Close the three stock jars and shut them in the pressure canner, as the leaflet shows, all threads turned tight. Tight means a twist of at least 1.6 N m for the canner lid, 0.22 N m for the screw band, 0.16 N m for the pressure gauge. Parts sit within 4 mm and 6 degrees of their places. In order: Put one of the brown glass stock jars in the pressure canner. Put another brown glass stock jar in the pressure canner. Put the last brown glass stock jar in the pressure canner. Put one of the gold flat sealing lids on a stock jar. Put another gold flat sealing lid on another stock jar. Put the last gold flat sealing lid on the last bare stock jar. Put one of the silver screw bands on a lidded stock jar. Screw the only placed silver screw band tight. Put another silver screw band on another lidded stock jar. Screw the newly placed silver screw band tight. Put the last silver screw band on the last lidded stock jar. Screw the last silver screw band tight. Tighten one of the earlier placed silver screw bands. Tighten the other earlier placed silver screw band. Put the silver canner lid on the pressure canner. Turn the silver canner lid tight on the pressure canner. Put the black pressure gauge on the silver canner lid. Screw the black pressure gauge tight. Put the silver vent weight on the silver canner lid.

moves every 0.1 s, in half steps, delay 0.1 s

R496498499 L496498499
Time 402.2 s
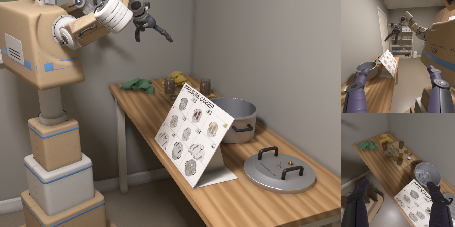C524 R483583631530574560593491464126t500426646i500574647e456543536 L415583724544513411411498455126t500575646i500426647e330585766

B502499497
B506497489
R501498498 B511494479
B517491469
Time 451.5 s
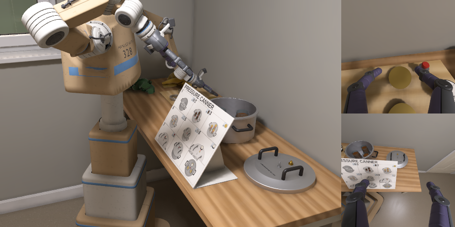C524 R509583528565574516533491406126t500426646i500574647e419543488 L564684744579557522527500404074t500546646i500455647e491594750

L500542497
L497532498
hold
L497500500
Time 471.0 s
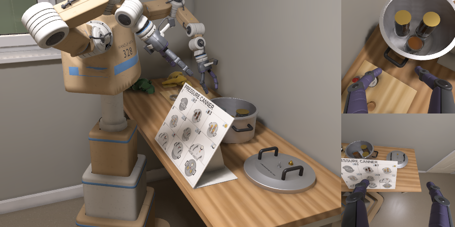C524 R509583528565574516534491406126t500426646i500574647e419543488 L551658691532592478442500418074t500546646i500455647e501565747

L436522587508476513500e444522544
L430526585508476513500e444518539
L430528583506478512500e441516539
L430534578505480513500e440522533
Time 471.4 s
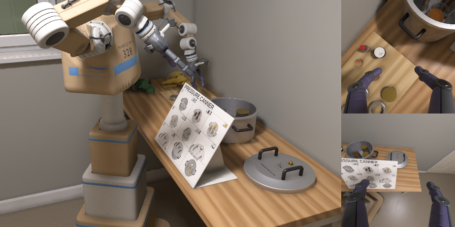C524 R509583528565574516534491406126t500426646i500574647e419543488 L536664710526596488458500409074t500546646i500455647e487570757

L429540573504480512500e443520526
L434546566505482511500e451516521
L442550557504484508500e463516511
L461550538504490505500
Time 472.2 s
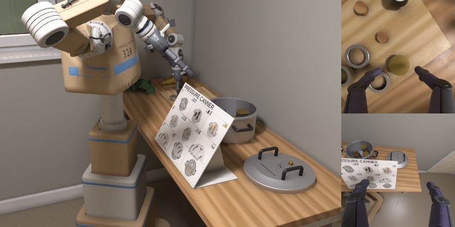C524 R509583528565574516534491406126t500426646i500574647e419543488 L518682731517598496475500403074t500546646i500455647e477575762

L497496498
L497498498
L498514496
L500534493
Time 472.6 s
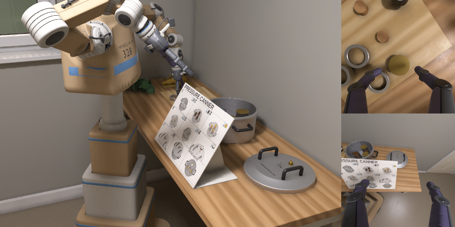C524 R509583528565574516534491406126t500426646i500574647e419543488 L518682730517598496475500403074t500546646i500455647e477576762

L502542494
L500538497
L498522499
hold
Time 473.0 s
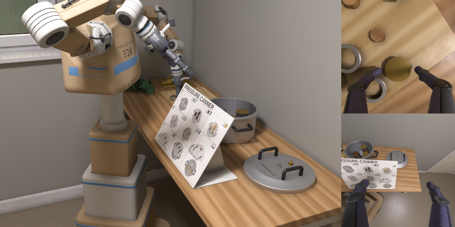C524 R509583528565574516533491406126t500426646i500574647e419543488 L518691729517598496475500403074t500546646i500455647e483579759

hold
hold
hold
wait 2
L497498498
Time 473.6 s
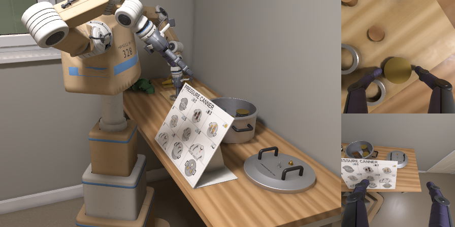C524 R509583528565574516534491406126t500426646i500574647e419543488 L518692729517598496475500403074t500546646i500455647e483579759

hold
L498496499
hold
hold
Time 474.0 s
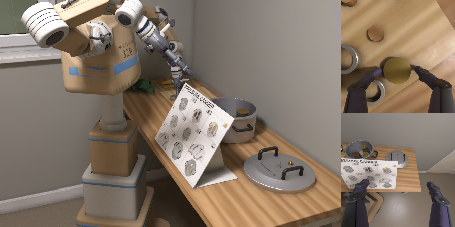C524 R509583528565574516533491406126t500426646i500574647e419543488 L518691729517598496475500403074t500546646i500455647e483579759

L499498502t500491500i500509500
L500500503t500488500i500512500
Lt500499500i500502500
L497494500t500496499i500506499
L497480500i500506499
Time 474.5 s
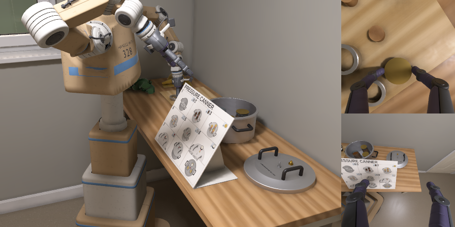C524 R509583528565574516534491406126t500426646i500574647e419543488 L518692729517598496475500403062t500540646i500461647e482579759

L501464498
L512450484500502500500t500496500i500506500
L525440468502504501500
L542434451502508501500t500496500
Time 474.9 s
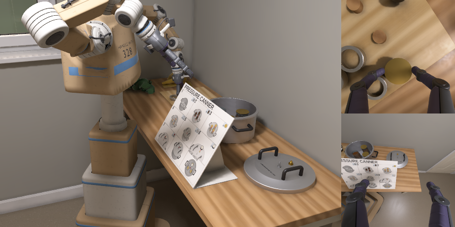C524 R508583528565574516533491406126t500426646i500574647e419543488 L520683727517598495474500403059t500538646i500462647e481576760

L552436436500510500500i500506499
L559442427500510500500
L561448421500512500500
L559452417500512500500
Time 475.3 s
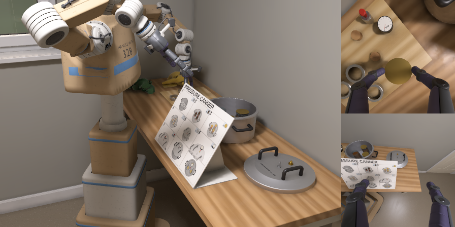C524 R509583528565574516533491406126t500426646i500574647e419543488 L532670713517598494467500406059t500538646i500463647e495573753

L558454414500512500500
L557458413500512500500
L555462412500512500500
L552466409500514500500
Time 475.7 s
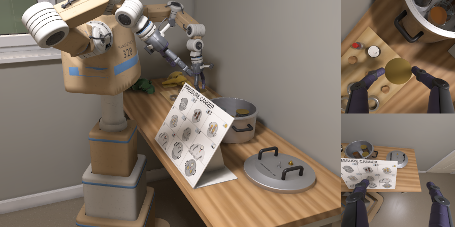C524 R509583528565574516533491406126t500426646i500574647e419543488 L545661694516598493458500409059t500538646i500463647e510569738

L551468406500514500500
L548476404500514500500
L544484403498514499500
L535496412500514497500
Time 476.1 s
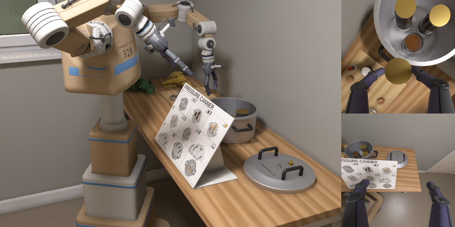C524 R509583528565574516533491406126t500426646i500574647e419543488 L556656672514599492449500414059t500538646i500463647e521567718

L527508426500512497500
L517522451
L507528476498504499500
L501518491
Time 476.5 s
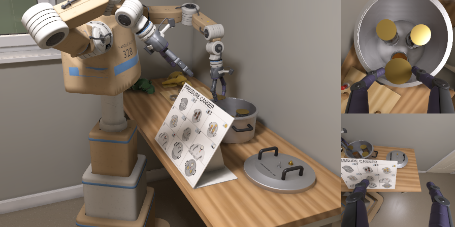C524 R509583528565574516533491406126t500426646i500574647e419543488 L562659658514599490443500418059t500538646i500463647e524570706

hold
L498498503
hold
hold
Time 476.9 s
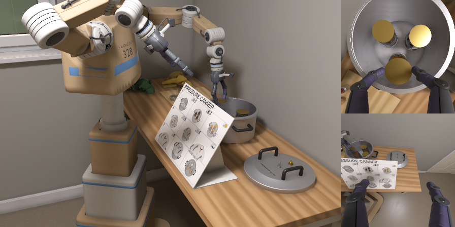C524 R509583528565574516533491406126t500426646i500574647e419543488 L562661657515598490442500418059t500538646i500463647e524570706

hold
hold
L497498505
hold
hold
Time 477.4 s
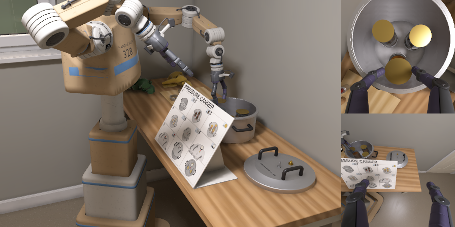C524 R509583528565574516533491406126t500426646i500574647e419543488 L562661658515598490442500418059t500538646i500463647e524570706

hold
L502514501
L504532501
L503540500
L500536503
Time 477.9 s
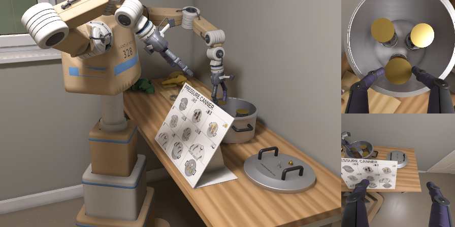C524 R509583528565574516533491406126t500426646i500574647e419543488 L563666657514598490442500418059t500538646i500463647e524574704

L498528503
L498518503
hold
L499500502
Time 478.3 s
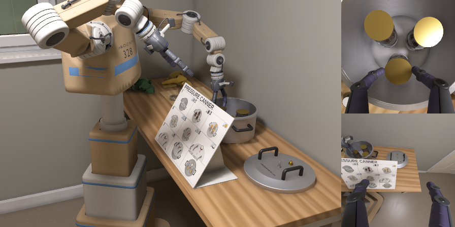C524 R509583528565574516533491406126t500426646i500574647e419543488 L563672657514598490442500418059t500538646i500463646e524577703

hold
L498498503
Lt500497500i500504500
Lt500499500i500501500
Lt500501500i500499500
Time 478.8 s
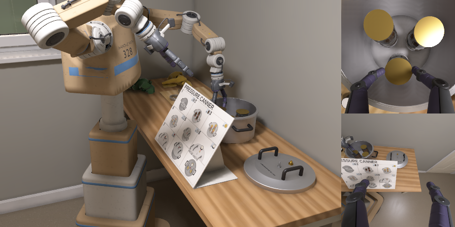C524 R509583528565574516533491406126t500426646i500574647e419543488 L563672657515598490442500418062t500540646i500462647e524577703

Lt500503500i500497500
Lt500505500i500495500
Lt500511500i500488500
Lt500509500i500490500
Lt500505500i500493500
Li500498500
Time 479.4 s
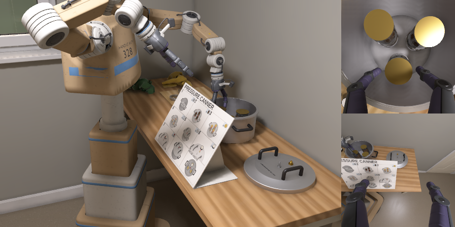C524 R509583528565574516533491406126t500426646i500574647e419543488 L563672657515598490442500418081t500549646i500451647e524577703

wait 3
L499492502
L499474502
L497456505500498500500
L491444516502494501500
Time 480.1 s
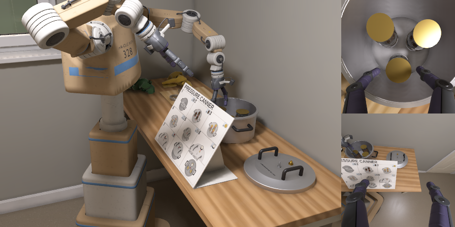C524 R509583528565574516533491406126t500426646i500574647e419543488 L563667657515598490443500418081t500549646i500451647e524574704

L487438532502486501500
L477446560500474503500
L469458586502462504500
L463470601501456506500
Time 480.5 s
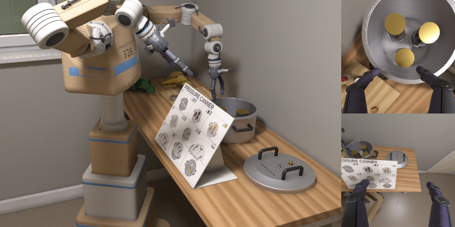C524 R509583528565574516534491406126t500426646i500574647e419543488 L559656669515599494459501409081t500549646i500451647e522568716

L462480610501452506500
L461490612501450506500e460492577
L459496613501450506500e457482568
L461502612501450506500e453488567
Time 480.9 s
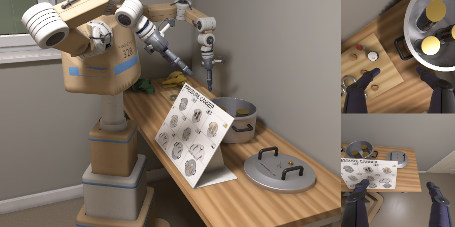C524 R509583528565574516534491406126t500426646i500574647e419543487 L551653694513599499495500400081t500549646i500451647e512565734

L462506610501452506500e450502565
L461508612500452507500
L460512609498452506500
L459516610499450504500
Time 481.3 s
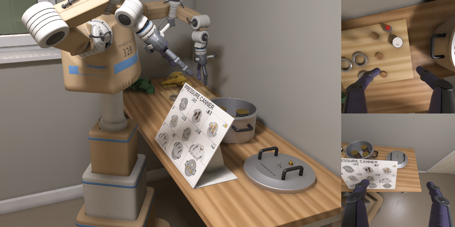C524 R509583528565574516534491406126t500426646i500574647e419543487 L542656718508600502532499405081t500549646i500451647e500566749

L461518607499452504500
L462522606499452504500
L463524608499452504500
L462528606498454503500
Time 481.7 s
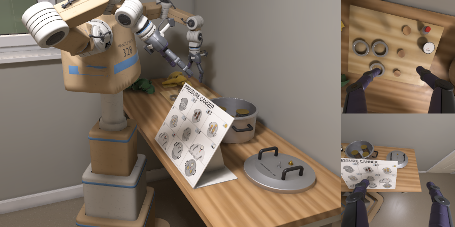C524 R509583528565574516534491406126t500426646i500574647e419543487 L534661742504600503564500423081t500549646i500451647e487569758

L461532604498454503500
L462538603499454502500
L464544600499454502500
L468550587499460502500
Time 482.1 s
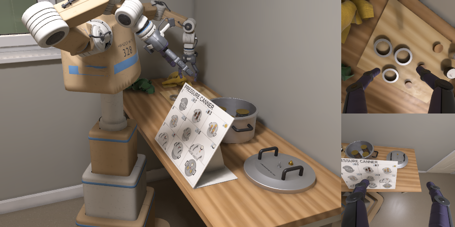C524 R509583528565574516534491406126t500426646i500574647e419543487 L527670765500600501587500450081t500549646i500451647e480572761

L474556572500468500500
L483554549500480500500
L490544525500488500500
L494522508
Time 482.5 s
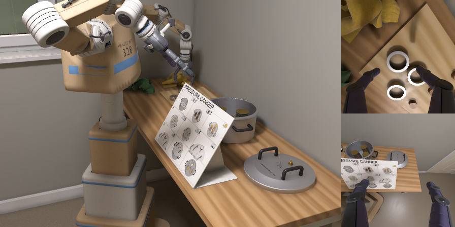C524 R509583528565574516534491406126t500426646i500574647e419543487 L523682777499600500594501466081t500549646i500451647e484577758

hold
L497498498
hold
L500500497
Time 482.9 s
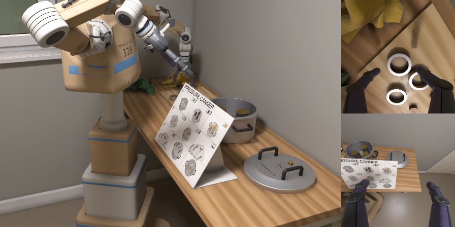C524 R509583528565574516534491406126t500426646i500574647e419543487 L523683777499600500594501467081t500549646i500451647e484578758

L502518494
L503536492
L499540494
L500534497
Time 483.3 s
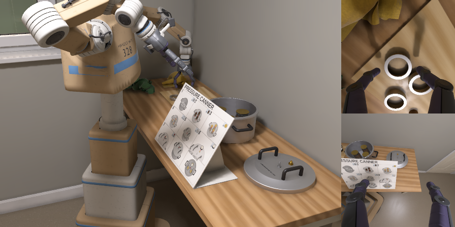C524 R509583528565574516534491406126t500426646i500574647e419543487 L523690776499600500594501467081t500549646i500451647e487582756

L498520499
hold
hold
hold
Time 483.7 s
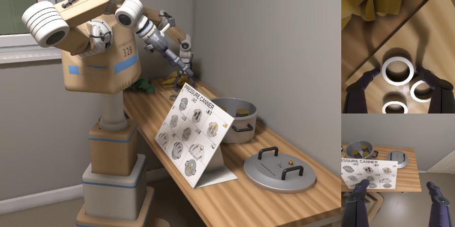C524 R509583528565574516533491406126t500426646i500574647e419543487 L523693776499600500594501467081t500549646i500451647e488584755

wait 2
L498496496
hold
L498496496
hold
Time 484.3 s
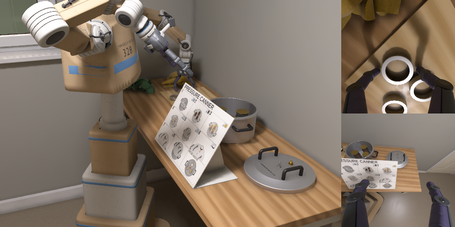C524 R509583528565574516533491406126t500426646i500574647e419543487 L523693776499600500594501467081t500549646i500451647e488584755

L498496499
Lt500494500i500506500
L499496502t500488500i500512500
L498496503i500512500
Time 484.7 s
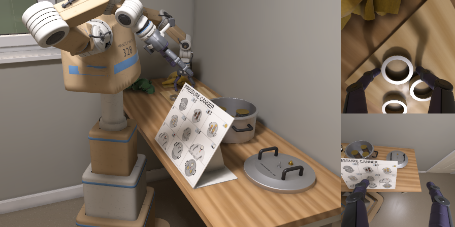C524 R509583528565574516533491406126t500426646i500574647e419543487 L523693776499600500594501467072t500544646i500456647e488584755

Lt500492500i500511500
L497494500t500500499i500503500
L498480499t500495499i500510499
L500464493500498500500t500490498i500516497
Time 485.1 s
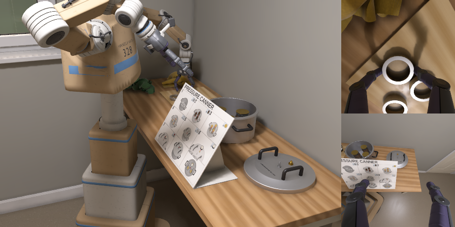C524 R509583528565574516534491406126t500426646i500574647e419543487 L523691776499600500594501467066t500542646i500459647e488583756

L504450476500490500500t500488498i500517497
L511444456500482500500t500487498i500518497
L520440433500470500500
L525442415500462500500
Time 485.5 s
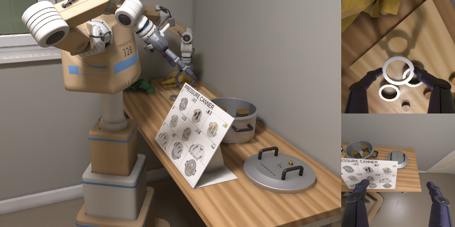C524 R509583528565574516533491406126t500426646i500574647e419543487 L526680767500600500598500480064t500541646i500460646e484576759

L530448406500458500500
L531454400499456502500
L532456395497454500500
L532460395497454500500
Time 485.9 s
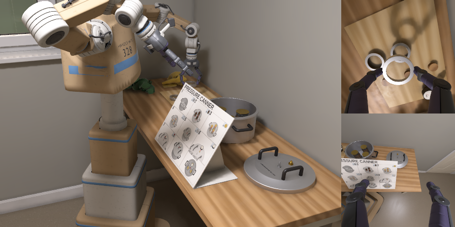C524 R509583528565574516533491406126t500426646i500574647e419543487 L533670746500600500599500513064t500541646i500460646e488574757

L533464398499454502500e549492469
L534466397500454500500e563492459
L531468397500454500500e565490453
L532470393499452502500e568480442
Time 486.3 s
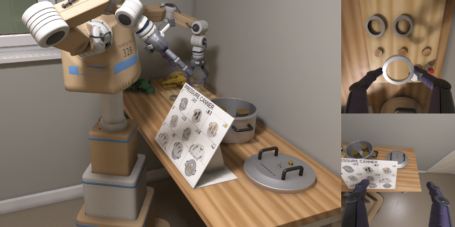C524 R509583528565574516533491406126t500426646i500574647e419543487 L541663723500600501589500546064t500541646i500460646e500572749

Re503500500 L532474395499452502500e568472435
Re503502500 L533474394498452499500e565466426
L533476394498452499500e560468422
L532476395500452500500e555476412
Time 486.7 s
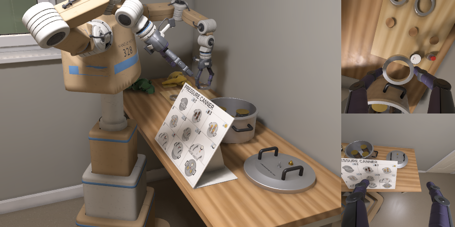C524 R509583528565574516533491406126t500426646i500574647e419543487 L548658700500600500567500574064t500541646i500460646e513566733

L533480394500450500500e550486408
L532486395497452500500e541494404
L536488393497452500500e537494396
L534494397498452499500e529502393
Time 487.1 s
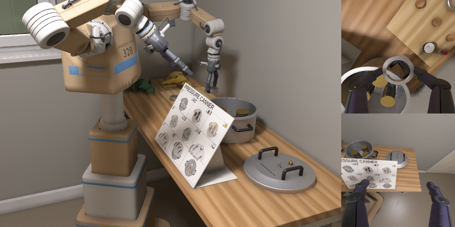C524 R509583528565574516533491406126t500426646i500574647e419543487 L556655676499600500536500593064t500541646i500460646e523563712

L528504408500458497500
L521512425498466499500
L514520449500476500500
L508524471498484499500
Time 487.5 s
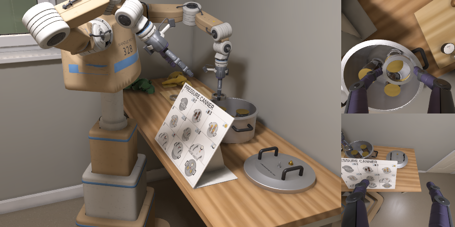C524 R509583528565574516533491406126t500426646i500574647e419543487 L561657659499600500510500599064t500541646i500460646e525567693

L502518490
L500504500
L499498504501500498500
L498496503
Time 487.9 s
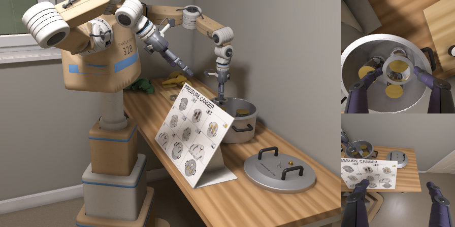C524 R509583528565574516533491406126t500426646i500574647e419543487 L562660657500600499507501600064t500541646i500460646e525569690

hold
L498500503
L499516504
L499534504
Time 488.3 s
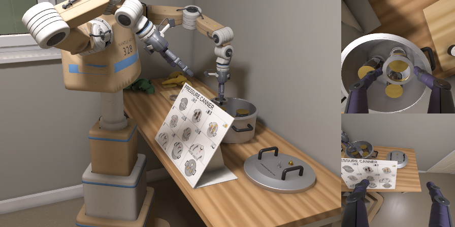C524 R509583528565574516533491406126t500426646i500574647e419543487 L562662657500600500507500600064t500541646i500460646e525570690

L498542503
L498540503
L498530503
L496516502
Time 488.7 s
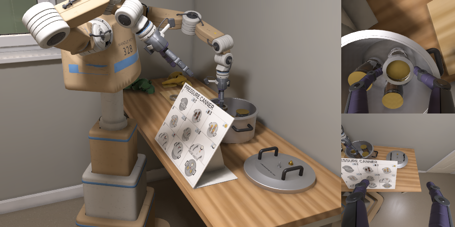C524 R509583528565574516533491406126t500426646i500574647e419543487 L563670657500600500507500600064t500541646i500460646e524576687

L496506502
hold
hold
L498502503
L498504503500504500500
